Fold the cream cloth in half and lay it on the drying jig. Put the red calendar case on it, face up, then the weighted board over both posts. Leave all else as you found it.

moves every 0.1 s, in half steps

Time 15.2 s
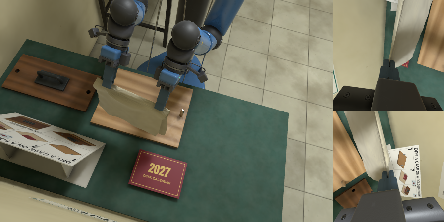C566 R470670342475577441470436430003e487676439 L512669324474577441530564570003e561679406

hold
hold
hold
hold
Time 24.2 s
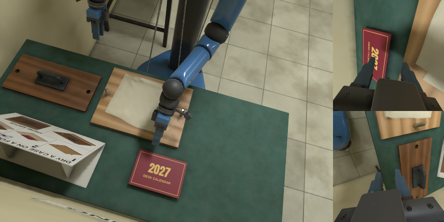C566 R446712427491594467475466409030e499691500 L512736320480578440525563573060e570687420

L464540549520506493500
R500500500 L480538524514504495500
L493526508
L504512502
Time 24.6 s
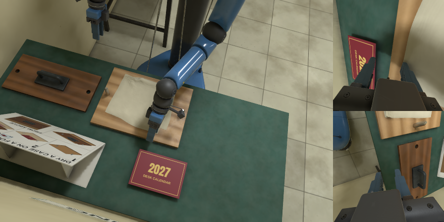C566 R445712427491594467475466409030e499691500 L508742325481583447529556577060e568686419

L512510503500496500500
L520510503500492500500
L528510504502492499500
L534510505502490499500
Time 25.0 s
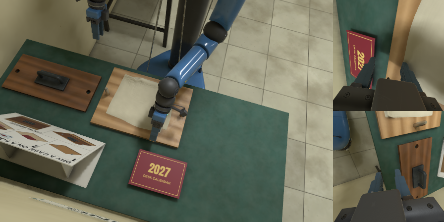C566 R445712427491594467475466409030e499691501 L512742325483583446525556579059e569687420

L535510504502488499500
L532510504502490499500
L527510503499492498500
L520502503
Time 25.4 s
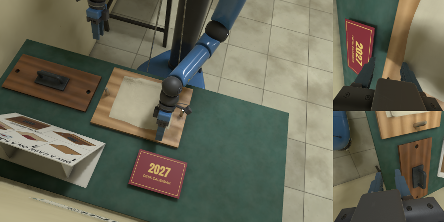C566 R445712427491594467475466409030e499691501 L517742326487582445519557580060e571688422

L511492502499498498500
L506474491493500500500
L505452479485502503500
L508454457479502505500
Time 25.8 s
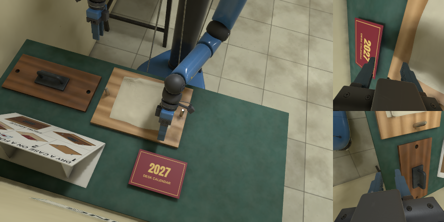C566 R445712427491594467475466409030e499691500 L518735323485578439519562576060e573688424

L511474427478504506500
L514490421481504504500
L512496435485502503500
L507498458490502503500
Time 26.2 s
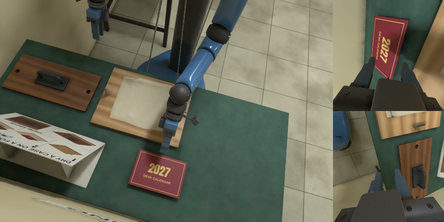C566 R445712427491594467475466409030e499691501 L521733308481569430518572567060e572687419

L503498483
hold
hold
hold
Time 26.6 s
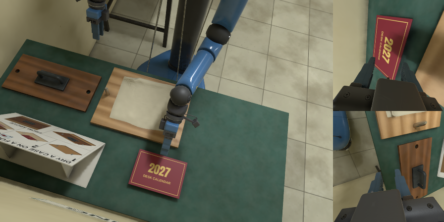C566 R445712427491594467475466409030e499691500 L521732307481568429518573566060e572686417

L500512493498500501500
L498526487497500502500
L496536481494500502500
L496544478494500502500
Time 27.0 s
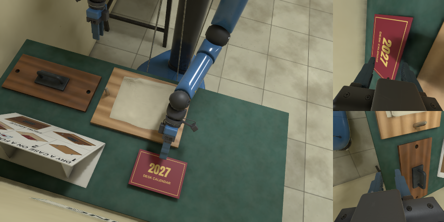C566 R445712427491594467475466409030e499691500 L520739303480566427517576563060e571686415

L496538481496500501500
L497526485
L495514484498500501500
L496504481
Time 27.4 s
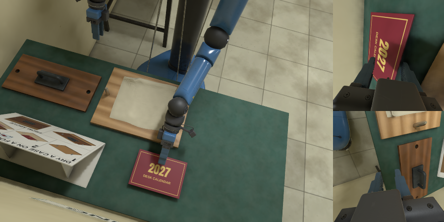C566 R445712427491594467475466409030e499691500 L519744299479564426517577562060e569683410

L495500484
L496500488
hold
L499498498
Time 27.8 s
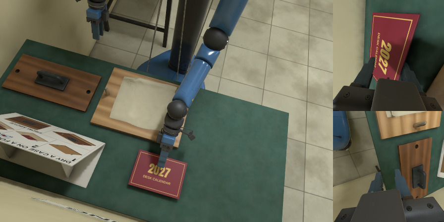C566 R445712427491594467475466409030e499691500 L519744297479564426517577562060e567682407

L500500500500500500460
L500500500500500500460
L500498500500500500460
hold
hold
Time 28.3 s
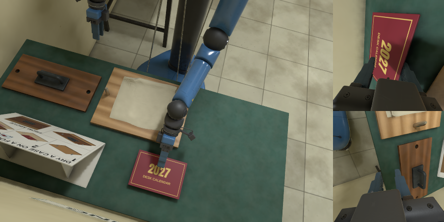C566 R445712427491594467475466409030e499691500 L519744297479564426517577562060e567682407

hold
L501500502
L501500502500500500460
L500500500500500500460
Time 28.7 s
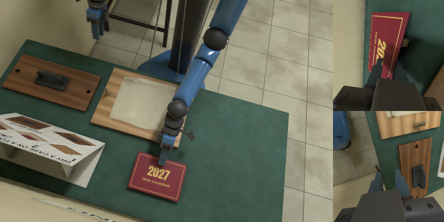C566 R445712427491594467475466409030e499691500 L519744297479564426517577562022e567682407

L500500500500500500471
hold
hold
hold
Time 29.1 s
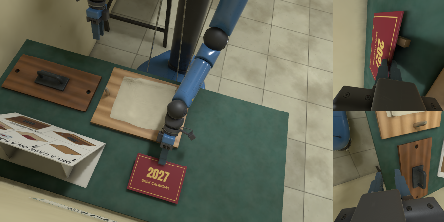C566 R445712427491594467475466409030e499691500 L519743297479563425517578561010e567682407

hold
L500492500500500500500
L498474497496500501500
L496452495488500504500
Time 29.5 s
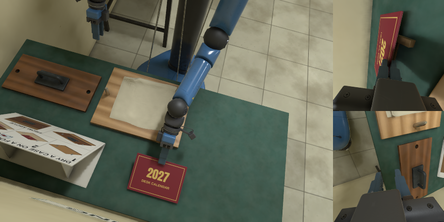C566 R445712427491594467475466409030e499691500 L518739296479559422516581557006e568682409

L496438498484500505500
L493440520485500503500
L488450548490500503500
L487464577494500502500
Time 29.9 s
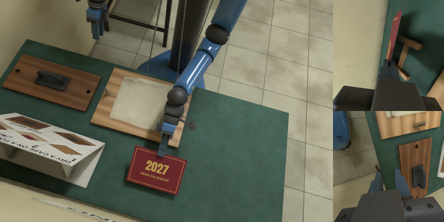C566 R445712427491594467475466409030e499691500 L516727303477550417513586549003e571686417

L483478596
L482484605
L482486605
L482486605
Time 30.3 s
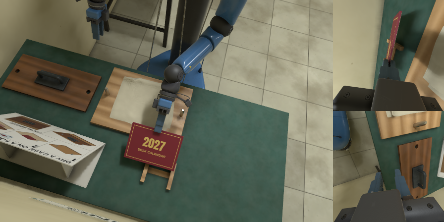C566 R445712427491594467475466409030e499691500 L513724323477550417513587548003e578691433

L481486606
L479488604
L478490605
L475492605
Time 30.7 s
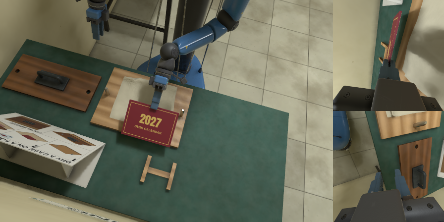C566 R445712427491594467475466409030e499691500 L508721350477550416513587548003e586692443

L473492602
L471492600
L474494593
L481496569
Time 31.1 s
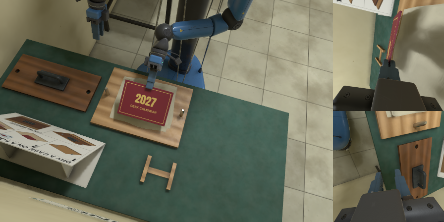C566 R445712427491594467475466409030e499691500 L503719371477550416513587548003e591692446

L487498544
L493500520
hold
hold
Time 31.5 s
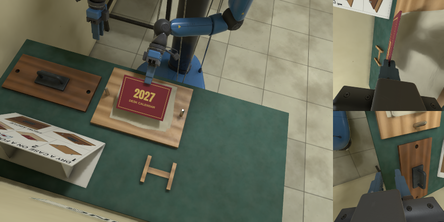C566 R445712427491594467475466409030e499691500 L501719375477550417513587548003e592692445

L500498500
L500500500
L500508503
L500518503
L502530503
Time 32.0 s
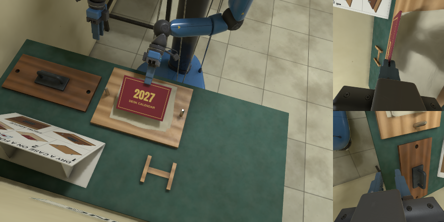C566 R445712427491594467475466409030e499691500 L501721375477550416513587548003e592692445

L502536503
L502532503
L501522502500500500532
L501512502
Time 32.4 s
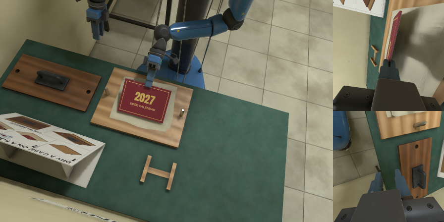C566 R445712427491594467475466409030e499691500 L502728375477550416513587548003e592692445

hold
hold
hold
hold
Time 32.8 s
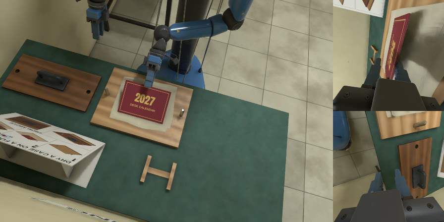C566 R445712427491594467475466409030e499691500 L502728375477550416513587548035e592692445

L500502500
L501514504504500499500
L500530507510500497500
L501542509516500495500
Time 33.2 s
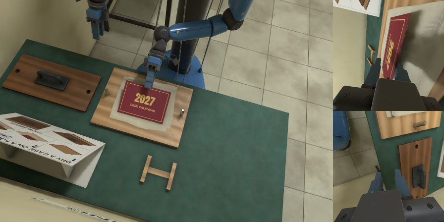C566 R445712427491594467475466409030e499691500 L502732376478553418514585551035e592692445

L504548512521500495500
L506538515516500495500
L507520520510500497500
L505508521
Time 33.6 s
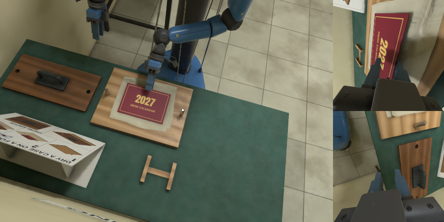C566 R445712427491594467475466409030e499691500 L503740380479563425517577561035e591692445

L505502516
L503500508
hold
hold
hold
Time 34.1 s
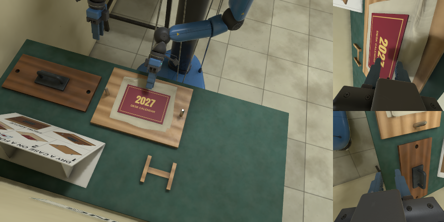C566 R445712427491594467475466409030e499691500 L504740382480564426517577562035e592692445

R499500498 L504492509502502499500
R495500496500500500507 L509482519506502498500
R479502485 L523470521510500497500
R460506472503500500511 L537460517512498496500
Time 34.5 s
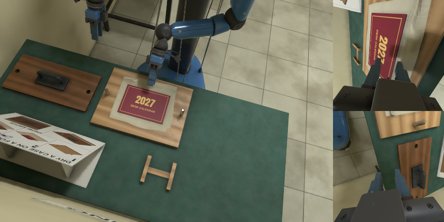C566 R443712426491594467475466409030e497691498 L506736385480567429518574565035e595691446

R439510458504502499500 L550456508516498495500
R427512447506502498506 L561456495518500494500
R424512447506500498500 L572462487518500494500
R428510449504500499504 L581466483518498494497
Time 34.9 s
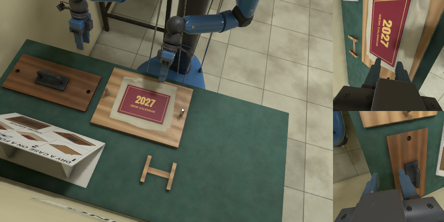C566 R428715415493595471474470408046e484691484 L519727385483577438520564574035e604690451

R430510452506500501500 L589470480516498495500
R431510453506500501504 L594472479516500495500
R433510452 L595474478516500495500
R433510452503502500504 L596474475515500494500
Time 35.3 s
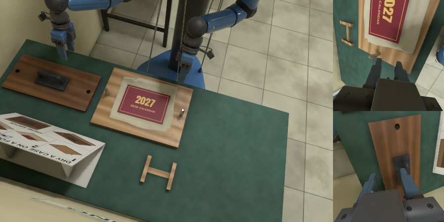C566 R413718404493596475474474407054e471688472 L540720380485585450522553582032e607688462

R432510451504502499500 L594474473517498493500
R433510452504500499500 L593474474517498493500
R434510454504500499500 L591474476515500494497
R439508458504500499500 L585476478515500494497
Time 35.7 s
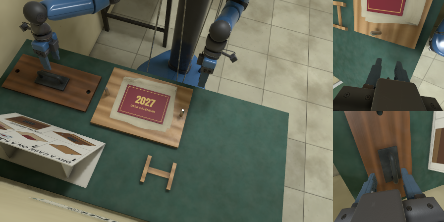C566 R398720393494597478474478406058e458680460 L561714375489591461524541588032e597688467

R455506469 L564482483512500496497
R471504481501500502503 L541490488508498497500
R487500492 L521496495
hold
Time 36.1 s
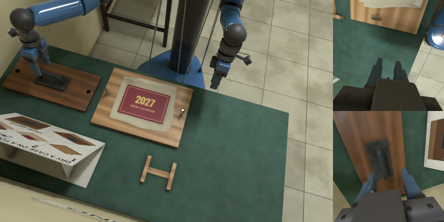C566 R391721388494598480474479406058e452675454 L571712372490594467524535591029e591690463

hold
hold
hold
hold
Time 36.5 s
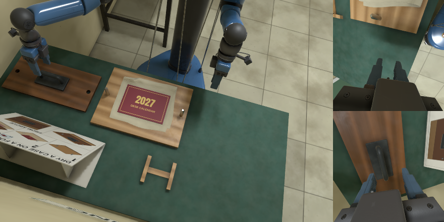C566 R391721388494598480474479406061e452675455 L571712372491594467524535591029e591690463

hold
R503516500
R503536500
R500554500
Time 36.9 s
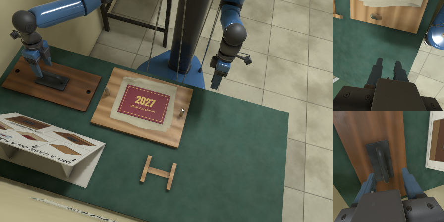C566 R391725388494598480474479406061e452676455 L571712372491594467524535591029e591690463

R500564500
R502558499
R502544499
R500528500500500500500
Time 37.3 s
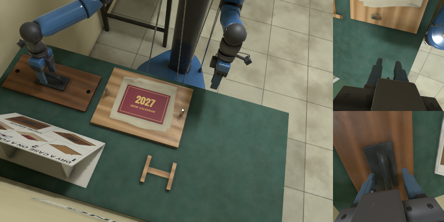C566 R391738388494598480474479406061e453676455 L571712372491594467524535591029e591690463

R501516502
R500506500
R500502500
hold
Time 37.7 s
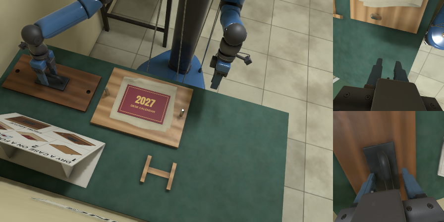C566 R391740388494598480474479406061e452676455 L571712372491594467524535591029e591690463

R500500500500500500460
R501500502500500500460
R500498500500500500460
hold
R500500500500500500460
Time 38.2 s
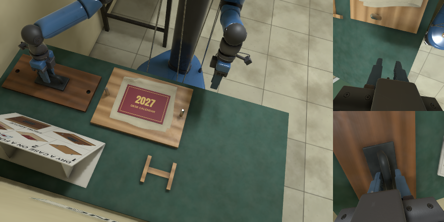C566 R391740388494598480474479406023e452676455 L571712372491594467524535591029e591690463

R501500502500500500469
hold
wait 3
R500500500500500500500
hold
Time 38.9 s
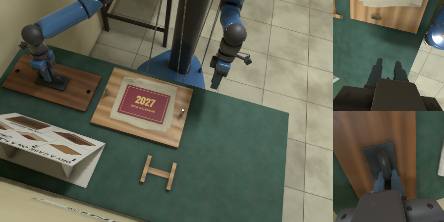C566 R391740388494598480473479406016e452676455 L571712372491594467524535591029e591690463

hold
R500488500
R500474500
R500442500
R503410498
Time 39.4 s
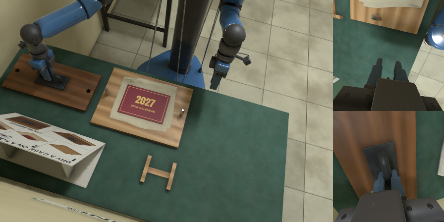C566 R391737388495598481473480406016e453676455 L570712372491594467524534591029e591690463

R521388495
R543394491
R564418483
R583446479
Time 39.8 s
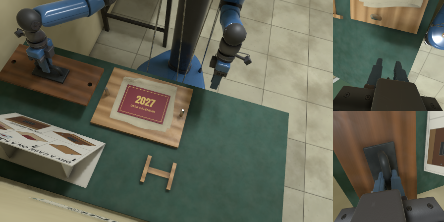C566 R397720387494598481473480406016e457678455 L570712372491594467524535591029e591690463

R596466475
R600476474
R601482476 L504498502
R602486477
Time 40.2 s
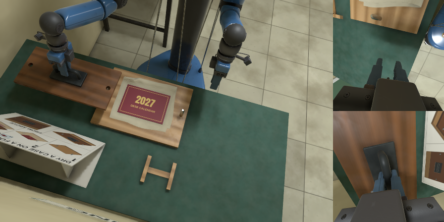C566 R421716381494598481473480406015e467682456 L570712372491594467524534591029e591690463

R604488476
R604486476
R602486477
R602488477
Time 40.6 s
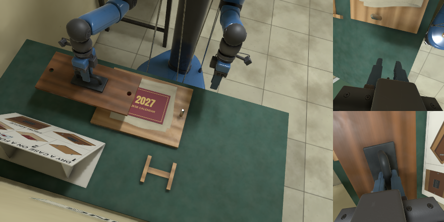C566 R443716376494598481473480406015e476684457 L570712372491594467524535591029e591690463

R602488477
R602488477
R602488477
R602488477
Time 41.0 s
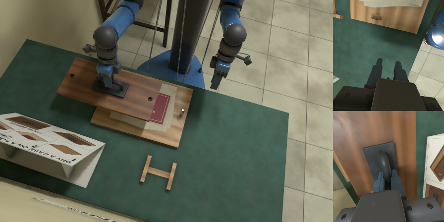C566 R465716370494598481473480406015e483685456 L570712372491594467524535591029e591690463

R602486477
R602488477499496498500
R598488478
R590488481
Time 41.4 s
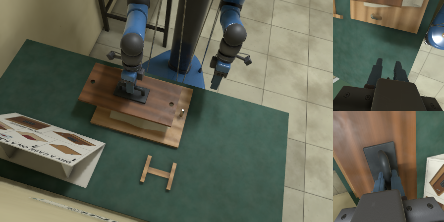C566 R488717365494598480474480406015e490684453 L571712372491594467524535591029e591690463

R568486488
R543486491
R518488497
hold
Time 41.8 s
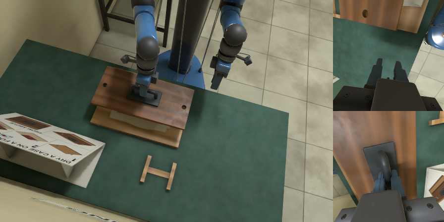C566 R498717362495598480474480406015e494682450 L571712372491594467524535591029e591690463

R500486503
hold
hold
hold
